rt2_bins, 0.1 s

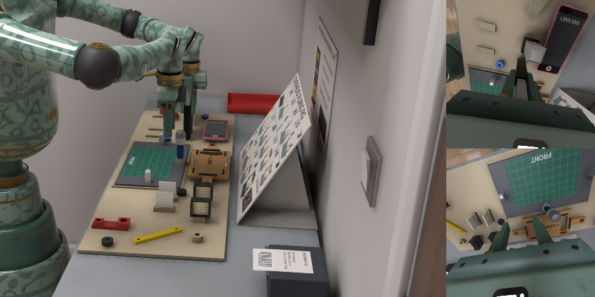R 473 -66 157, 1 0 -100, 0 100 0, 47. L 494 217 111, 0 0 -100, 100 0 0, 21. Base. Camera 655 -1549 741, -3 92 -39, 100 5 4

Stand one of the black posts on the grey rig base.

0 123 112 124 129 128 127 145 128 127 134 128 128 128 255 128 128 128
